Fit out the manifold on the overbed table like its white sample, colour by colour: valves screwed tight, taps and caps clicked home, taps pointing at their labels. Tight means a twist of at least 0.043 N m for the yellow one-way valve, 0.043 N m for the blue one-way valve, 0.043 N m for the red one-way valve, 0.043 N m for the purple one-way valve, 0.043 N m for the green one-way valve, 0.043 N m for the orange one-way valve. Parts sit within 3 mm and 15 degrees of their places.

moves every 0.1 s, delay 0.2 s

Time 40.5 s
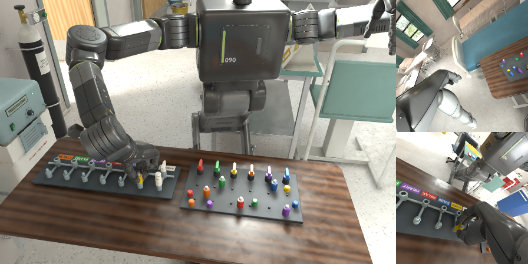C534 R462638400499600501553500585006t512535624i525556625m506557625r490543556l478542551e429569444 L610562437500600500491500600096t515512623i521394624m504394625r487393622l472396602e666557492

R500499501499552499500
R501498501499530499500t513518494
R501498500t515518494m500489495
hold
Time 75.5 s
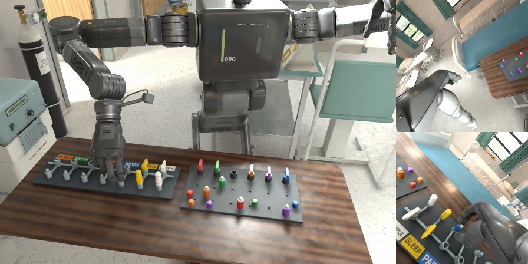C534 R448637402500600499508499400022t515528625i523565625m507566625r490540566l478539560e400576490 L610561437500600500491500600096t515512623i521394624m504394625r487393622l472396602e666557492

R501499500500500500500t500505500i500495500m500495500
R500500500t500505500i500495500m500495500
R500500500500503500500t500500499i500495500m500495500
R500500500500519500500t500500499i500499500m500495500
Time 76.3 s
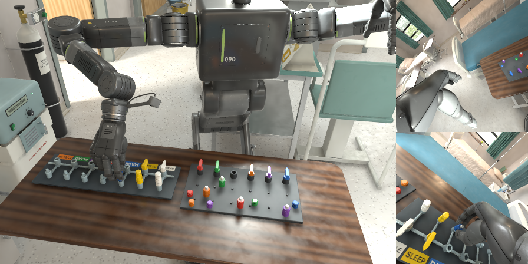C534 R449637403501600500469500405009t515534624i524558625m506558625r490540565l478539559e402574482 L610561437500600500490500600096t515512623i521394624m504394625r487393622l472396602e666557492

R500500499500563501500t503518494r500500497
R500500499501564501500i499491497r500500497l501500498
R499500499501564501500l500500498
R499500499501565500500r500500497l500500498e533495459
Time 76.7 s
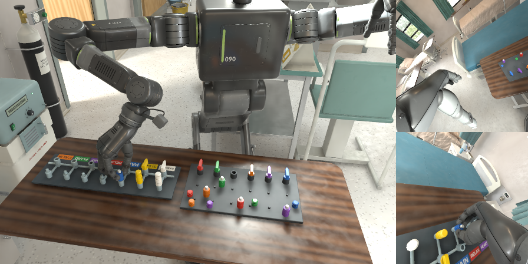C534 R449637403500600499410500457007t514535624i524558625m506557624r490540562l479540556e412570462 L610561437500600500490500600096t515512623i521394624m504394625r487393622l472396602e666557492

R499500500501565500500e534484465 Le499500499
R499500500501564500500r500501497l500501498e530485472
R499499500500564500500e524492479
R499500500500565500500e518497485
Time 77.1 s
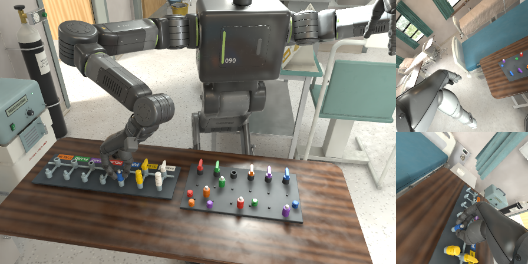C534 R449637402500600500408500540007t514536624i524558625m506557624r490541559l478540554e424567448 L610561437500600500491500600096t515512623i521394624m504394625r487393622l472396602e666557491

R498500501500564500500t504518494r500501498l500501498
R499500501500564499500
R499500501500565499500
R499500501500565499500r500502499e487509510
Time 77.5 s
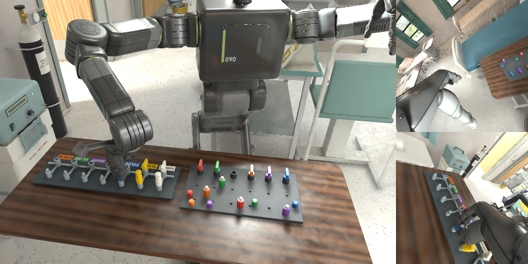C534 R449637402499600500459500591007t514536624i524558625m506557624r490542557l478541552e429566444 L610562437500600500490500600096t515512623i521394624m504394625r487393622l472396602e666557492

R499500502500565499500
R499500502499565499500
R499500502499565499500
R500500502499565499500
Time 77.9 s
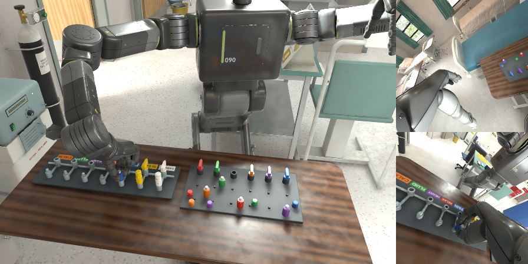C534 R449637402499600500551500586007t514536624i524558625m506557624r490543555l478542551e422571450 L610562437500600500491500600096t515512623i521394624m504394625r487393622l472396602e666557492

R500500501499565499500
R501499501499554499500t506518493i497491496m500495498
R501499501500532498500
hold
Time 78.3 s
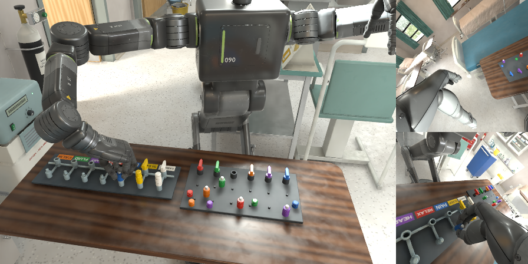C534 R448637402499600501598501522007t514536624i524557625m506557624r490543555l478542551e410572465 L609561437500600500491500600096t515512623i521394624m504394625r487393622l472396602e666557492

hold
hold
R501499501499501500500t504514496i499492498m500496499
Rt501506498i499497499m500499499
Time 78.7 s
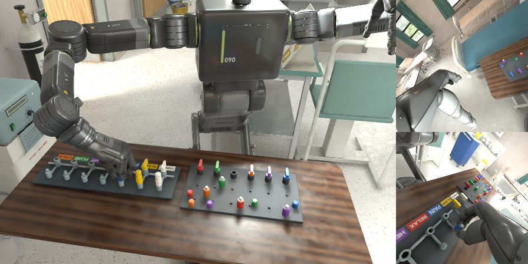C534 R448638402500600501599500512007t515536624i523558625m506557624r490543555l478542551e408573468 L609561437500600500491500600096t515512623i521394624m504394625r487393622l472396602e666557492

Rt500499500i500501500m500501500
R501498501499495500500t500499500m500501500
R500495500499476500500t501499500i500502500m500502500
R500491500500454500500t501498500i500503500m500503500e525493462
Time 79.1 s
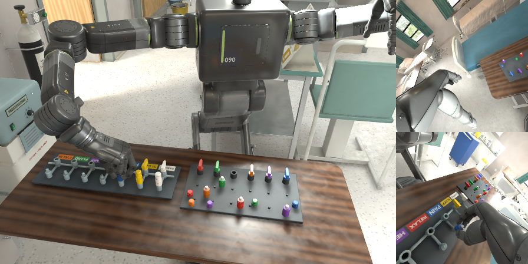C534 R448637402500600500599500512010t514533624i524559625m506558624r490543555l478542551e408573468 L609561437500600500491500600096t515512623i521394624m504394625r487393622l472396602e666557492

R500491499500440500500t501495500i500505500m500505500r500499501l500500501
R501492498500436500500m500506500r500498504l501498503
R501496499500436500500i500503500m501504501l500499503
R502497500501436500500r500498506l501498505
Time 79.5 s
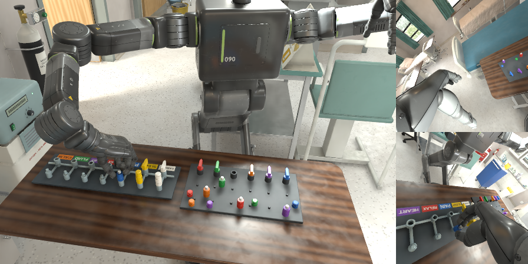C534 R448635402500600500568500573020t515529624i524564625m506564625r490542557l478541552e418571454 L610562437500600500490500600096t515512623i521394624m504394625r487393622l472396602e666557492

R501498500500436500500i500501500r500499504l500500503e523492480
R501499500500436500500l500500503
R501498501500435500500r500500502l500500502
R501499501500436501500r500500502
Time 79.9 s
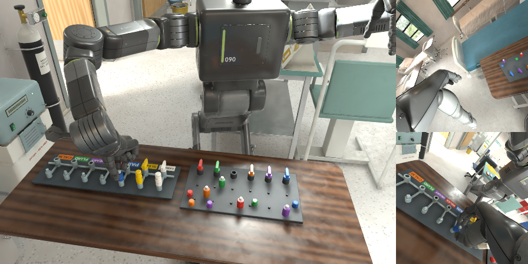C534 R449634402500600500490500600022t515528624i524565625m507566625r490541562l478540557e427568445 L610562437500600500491500600096t515512623i521394624m504394625r487393622l472396602e666557492

R501499501500436500500r500500502e496488504
R500499501500437500500r500500502l501500501
R500498502500437500500
R500499502500437500500e479491522
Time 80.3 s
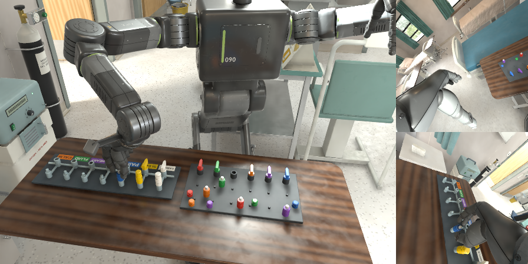C534 R449634402500600500425500566023t515528624i524565625m507566625r490540565l478540558e428566445 L610562437500600500491500600096t515512623i521394624m504394625r487393622l472396602e666557492

R500499502500437500500
R500499502500436500500
R500500502500437500500
R500500501500436500500e462518552
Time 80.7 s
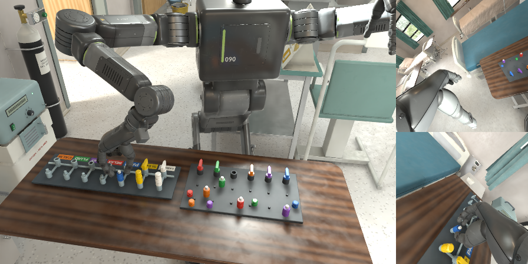C534 R449634402500600500403500477023t515528624i524565625m507566625r490540566l479540559e417562457 L610562437500600500491500600096t515512623i521394624m504394625r487393622l472396602e666557492

R499500501500437500500
R498502501499438500500
R498504500499442499500
R499507499499447499500
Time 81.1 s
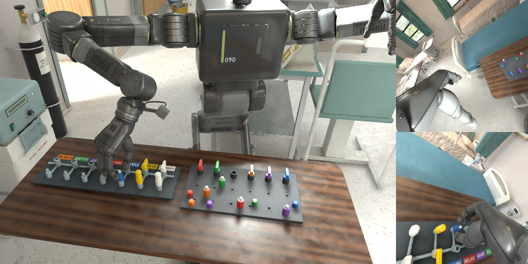C534 R449635403500600501453500412023t515528624i524565625m507566625r490540566l479540559e404570478 L610561437500600500491500600096t515512623i521394624m504394625r487393622l472396602e666557492

R499506498499459500500
R499503498499477500500
hold
R500499499500499499500
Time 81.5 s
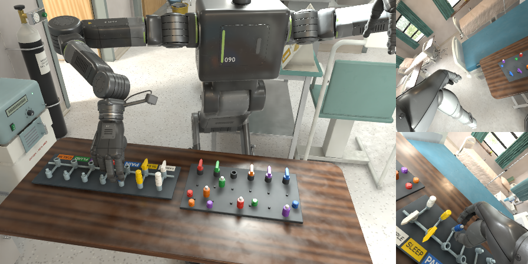C534 R449637403500600499507499400023t515528624i524565625m507566625r490540566l479540559e400575489 L609561438500600500491500600096t515512623i521394624m504394625r487393622l472396602e666557492

hold
hold
R500500500t500502500i500498500m500497500
R500500500501501500500t500505500i500496500m500495500
R500500500t500505500i500496500m500495500
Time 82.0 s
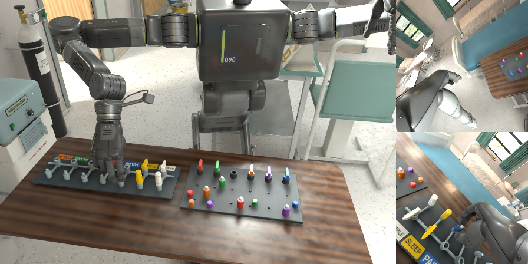C534 R449637402500600499508499400022t515528624i524565625m507566625r490540566l479540559e400576490 L610561437500600500491500600096t515512623i521394624m504394625r487393622l472396602e666557492

R500500500500500500500t500505500i500495500m500495500
Rt500505500i500495500m500495500
R500500500500504500500t500500499i500495500m500494500
R500500500500519500500t500499500m500499500
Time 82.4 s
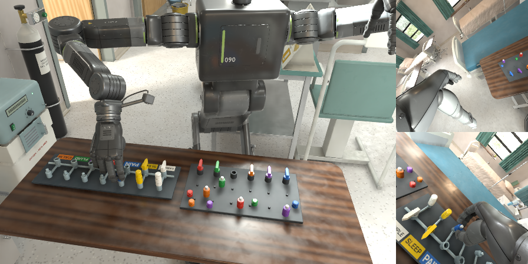C534 R449637402500600500508500400012t515533625i524560625m507559626r490540566l479540559e400576490 L610561437500600500491500600096t515512623i521394624m504394625r487393622l472396602e666557492

R501500500501536500500t501509498i499497499m499496498e506499478 Le500500499
R501500500500549500500t502518495i498494497m499494496r500500497l500500498
R501500500500557500500t502523492i498491496m499491495
R500500499500561501500t502520492r500500497l501500497
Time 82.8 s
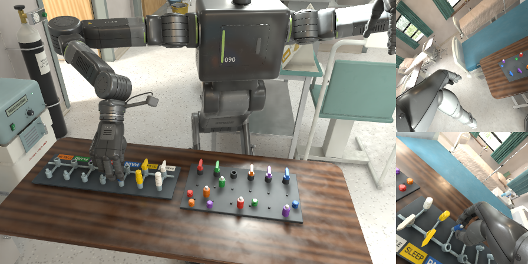C534 R449637403501600500477500403009t515534625i524558626m506557626r490540566l479540559e402575483 L610561437500600500490500600096t515512623i521394624m504394625r487393622l472396602e666557491

R500500498500563501500t502520492i498490496m500491496r500500497e532487440
R500499498500564501500l501500498
R499499499500565501500t503520493i498491497r499500497l500500498
R500500499501564500500e535489458
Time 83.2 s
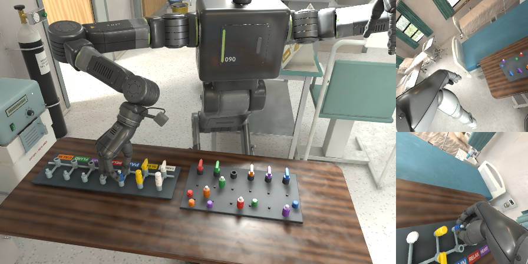C534 R449638403500600499414500449007t514535624i524558625m506557625r491540561l479540556e412572462 L610561438500600500491500600096t515512623i521394624m504394625r487393622l472396602e666557492

R499500499501564500500r500501497l500500498e534482465
R499499500501565500500e531482471
R499499500500565500500r500501498l500501498e524491479
R499500500500565500500
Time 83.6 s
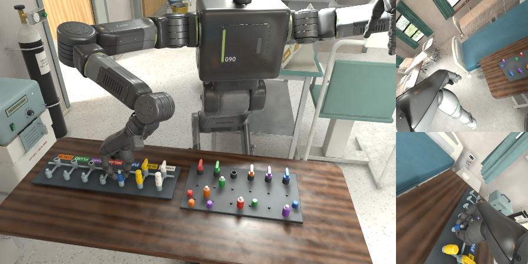C534 R449638402500600500405500530007t514535624i524558625m506557625r490541558l479540553e424567448 L610561437500600500491500600096t515512623i521394624m504394625r487393622l472396602e666557492

R499499500500565500500e509505492
R498499500500564499500r500501499l500501499
R498499501499564499500
R499500501499564500500
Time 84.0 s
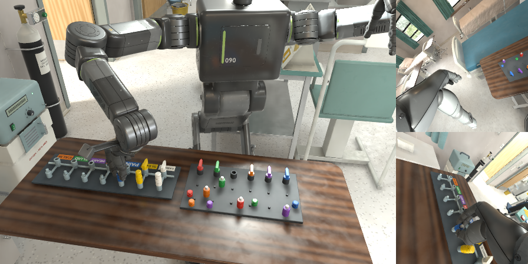C534 R449638402499600500451499587007t515535624i524558625m507557625r490541557l478541552e429568444 L610562437500600500491500600096t515512623i521394624m504394625r487393622l472396602e666557491

R499499501499564500500r499501499
R499499501500565500500
R499499501499565499500
R500499501499565499500t507520493m499490495
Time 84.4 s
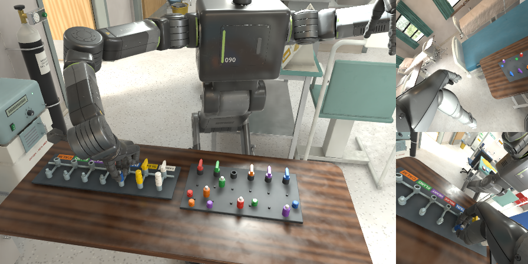C534 R449638402499600501542500591007t513535624i524557625m507557625r490542556l478542551e422572450 L610562437500600500491500600096t515512623i521394624m504394625r487393622l472396602e666557491

R500499500499564500500
R501499500499554499500t512520493m499488494
R501499499499532499500
R501498499t517518494m499486494
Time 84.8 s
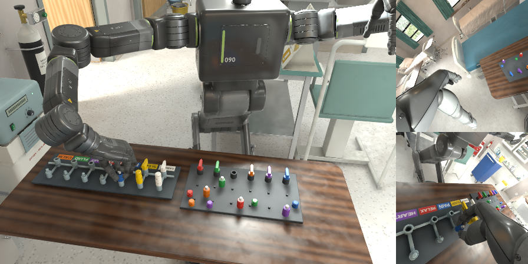C534 R448638403499600501596500529005t507537623i524555624m507559626r490543556l478542551e409574466 L609561437500600500491500600096t515512623i521394624m504394625r487393622l472396602e666557491

hold
Rt520519493m498486493
Rt516515495i499496498m498488494
R501498499500501500500t506506499i499499499m499496498
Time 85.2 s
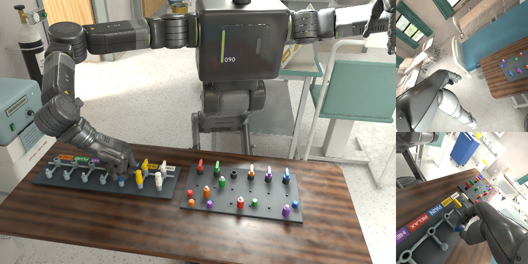C534 R448638403500600500599500512004t506538623i524554624m507559626r490543556l478542551e408574468 L609561437500600500491500600096t515512623i521394624m504394625r487393622l472396602e666557491

R501498499500502500500t500499500i500501500m501501500
R501498499500501500500t500498500m501501500
R501497499t501498500i500502500m501502500
R501489499499498500500t501498500i500502500m500502500
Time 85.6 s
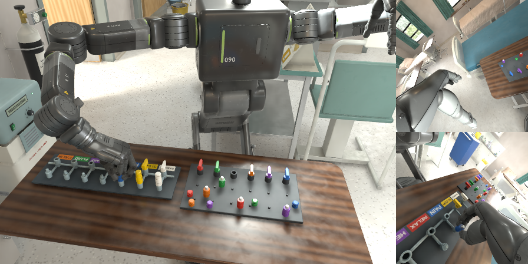C534 R448638403501600501599499510006t504537623i524555624m507560626r490543556l478542551e408574469 L609561437500600500491500600096t515512623i521394624m504394625r487393622l472396602e666557491

R504479499500496500500t502495500i500505500m500505500r500500501l500500501
R519472501500486500500t505492501i500510500m499506499r500500503e508488487
R537473502500473501500t507493502i499509501r500499504l501498505e518485473
R554481503500461501500t507496501i499505501r500498507l501499503e530487458
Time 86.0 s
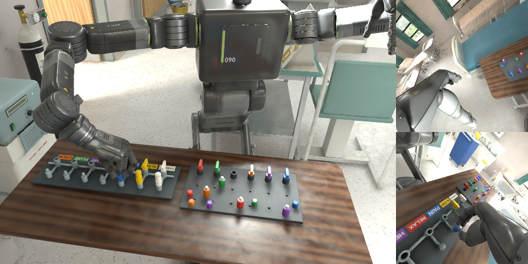C534 R449633402501600500599499514014t506533623i524559624m507564626r490542556l478542552e409572467 L609561437500600500491500600096t515512623i521394624m504394625r487393622l472396602e666557491

R563491503500454501500r500499504l501497504e540492450
R567497503501451500500r500501503l501498503e550494446
R567499503500450500500t501500500r500500502e556494449
R566499503500450499500r500499503l500500502
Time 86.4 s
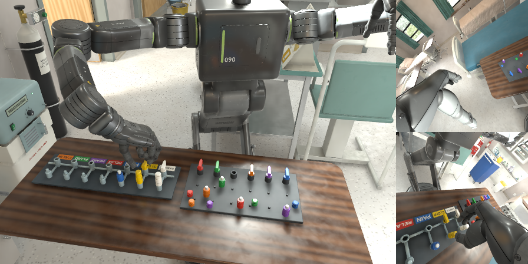C534 R470627403500600500579500561025t514527624i523567625m507567625r490541563l479539556e422568450 L610562437500600500490500600096t515512623i521394624m504394625r487393622l472396602e666557491

R566500504500450500500
R566499503500451500500
R566499504500451500500l500501501
R566499504500451500500m500499500e582492478
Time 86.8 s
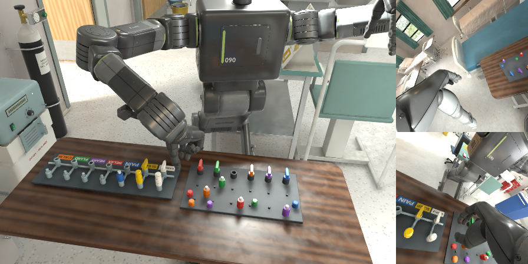C534 R495627404500600500524500597025t514527624i523567625m507567625r490540566l478538559e448567433 L610562437500600500491500600096t515512623i521394624m504394625r487393622l472396602e666557491

R566499504500451500500e584489487
R566499504500451500500e585491495
R566499504500450499500e582497502
R565499504500450499500e577501509
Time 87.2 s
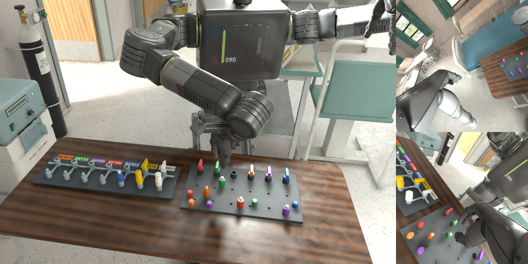C534 R521627405499600500460499591025t514527624i523567625m507567625r490540566l478539560e479564427 L610562437500600500491500600096t515512623i521394624m504394625r487393622l472396602e666557491

R564500504499451499500e573501515
R561506504500454499500e567506519
R554512504499459500500e555514519
R536518503499472500500e534520513
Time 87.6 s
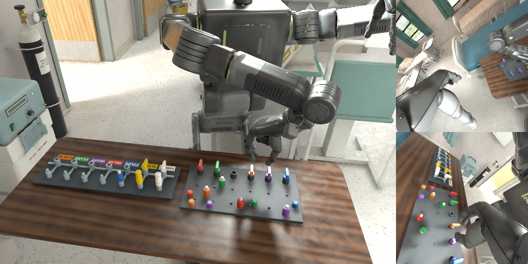C534 R544627406500600500416499554024t514527624i523567625m507566625r490540566l478539560e501565430 L610562437500600500491500600096t515512623i521394624m504394625r487393622l472396602e666557491

R518519502499485499500e517521505
R504514500500495499500
hold
R499500500
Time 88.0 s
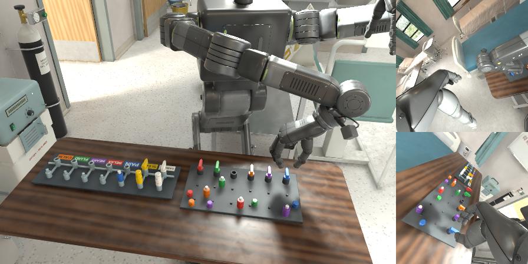C534 R560633407499600500401499516024t514527624i523566625m507566625r490540566l478539560e517571435 L610562437500600500490500600096t515512623i521394624m504394625r487393622l472396602e665557491

hold
hold
hold
hold
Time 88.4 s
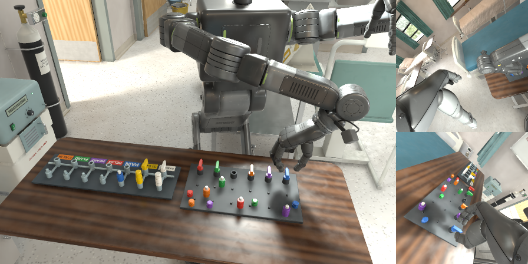C534 R560635406499600500401499515024t514527624i523566625m507566625r490540566l478539560e517572435 L610562437500600500491500600096t515512623i521394624m504394625r487393622l472396602e665557491

R497499501
hold
hold
hold
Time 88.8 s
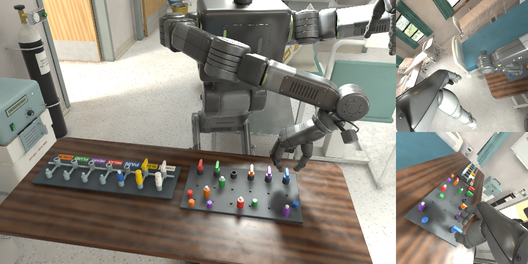C534 R559635406499600500401499515024t514527624i523566625m507566625r490540566l478539560e517572435 L610562437500600500491500600096t515512623i521394624m504394625r487393622l472396602e665557491

R499503501t501502500i500498500m500498500
R499507502500501500500t501504500i500495500m500496500
R499511502t500504500m500496500e502513500
R499511501t500504500i500495500m500496500e502515500
R499509501t500503500i500495500m500496500e501509501
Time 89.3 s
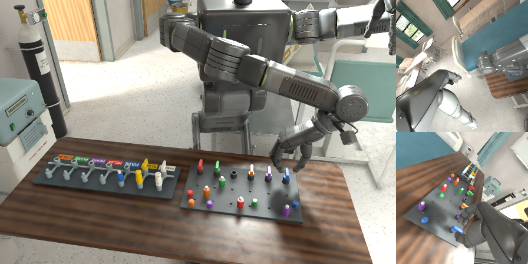C534 R560637407499600500401499516019t515530624i523563625m507564625r490540566l478539560e517574435 L610562437500600500491500600096t515512623i521394624m504394625r487393622l472396602e665557491

R499505501t500504500i500495500m500496500e502505501
Rt500504500i500495500m500496500
R499500501t500504500i500495500m500495500
Rt500504500i501500500m500495500
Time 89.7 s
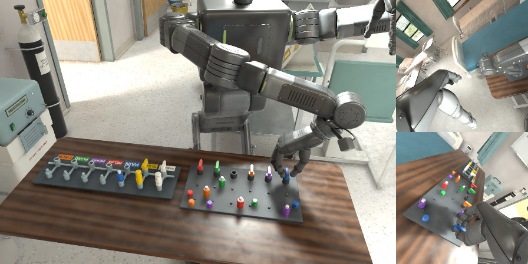C534 R560640407499600500401499516009t515534624i523557625m507559625r490540566l478539560e517577435 L610562437500600500491500600096t515512623i521394624m504394625r487393622l472396602e665557491

Rt500501500i500499499m499500500
Rt501507497i499495498m499497498r500500499l501500499
R499498501t502515494i498491497m499494496r500500497l501500497
R498489501t502519492i498489496m500491495
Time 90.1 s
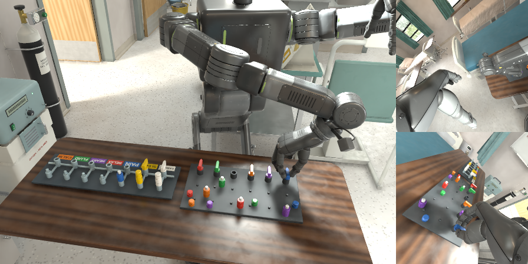C534 R560640407499600500401499516006t515535625i524556625m506557626r490540566l478539560e517577435 L610562437500600500491500600096t515512623i521394624m504394625r487393622l472396602e665557491

R496478501t502518493r500500497l501500497e497480500
R484467502r500500497e484469494
R469464503l501501498e466462490
R450473504i497490496r500500497l500500498e446472484
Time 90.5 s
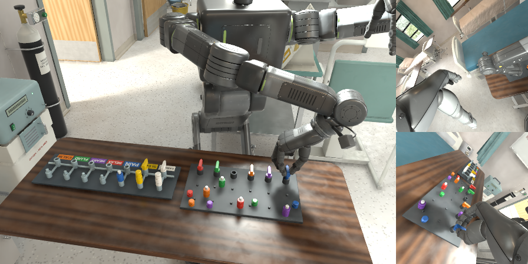C534 R559635407499600500401499516003t515537624i524555625m507556624r490540562l479539556e515571434 L610562437500600500491500600096t515512623i521394624m504394625r487393622l472396602e665557491

R439485505e438479485
R433496505500500500500r500501497l500500498e438475491 Le501501502
R433498505e444463501
R433499506e446467505
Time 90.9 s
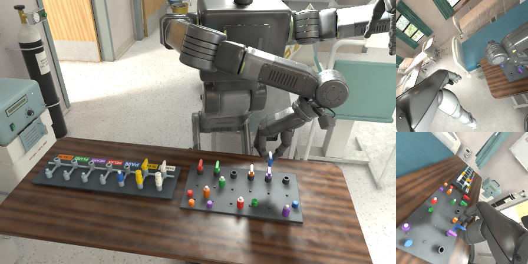C534 R543627408500600500401500516003t515537624i524555625m507556624r490540560l479539554e498563429 L610562437500600500491500600096t515512623i521394624m504394625r487393622l472396602e665557491

R433499507r500501498l500501499e442483505
R434499506e437496506
R433500505e440497510
R433499505r500501499l500501499
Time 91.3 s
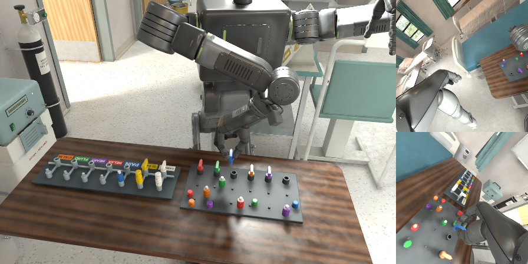C534 R515627410500600499401500516003t515537624i524555625m507556624r490541557l478540552e469552431 L610562437500600500490500600096t515512623i521394624m504394625r487393622l472396602e666557491

R433499506
R433498506
R433499506
R434499506
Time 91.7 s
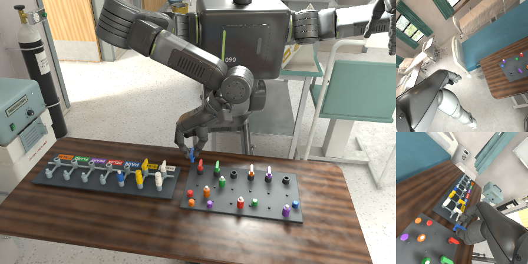C534 R492627412500600500401500516003t515537624i524555625m507556624r490542556l478541551e452550435 L610562437500600500491500600096t515512623i521394624m504394625r487393622l472396602e666557491

R435500506e449503535
R438503505
R444508505
R461514504
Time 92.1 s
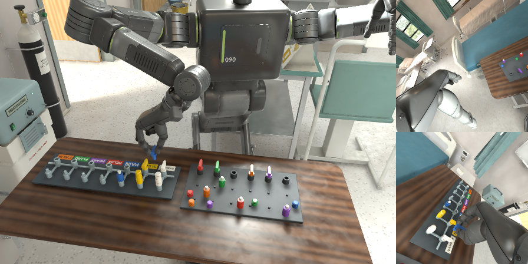C534 R464627414500600500401500516003t515537624i524555625m507556624r490542556l478542551e426552451 L610562437500600500491500600096t515512623i521394624m504394625r487393622l472396602e666557491

R479516502
R494511501
hold
R501500500
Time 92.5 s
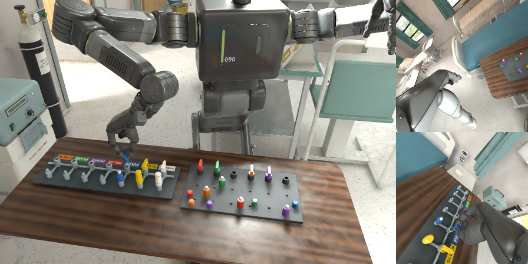C534 R450632415500600500401500516003t515537624i524555625m507556624r490542556l478542551e419557456 L609561437500600500491500600096t515512623i521394624m504394625r487393622l472396602e666557491

R500499500500499500500
hold
hold
hold
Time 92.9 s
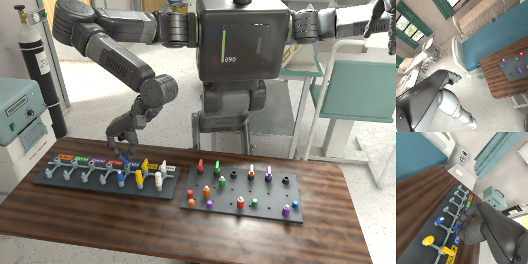C534 R450633415500600500401500515003t515537624i524555625m507556624r490542556l478542551e419557456 L610562437500600500491500600096t515512623i521394624m504394625r487393622l472396602e666557491

hold
hold
R502499500
hold
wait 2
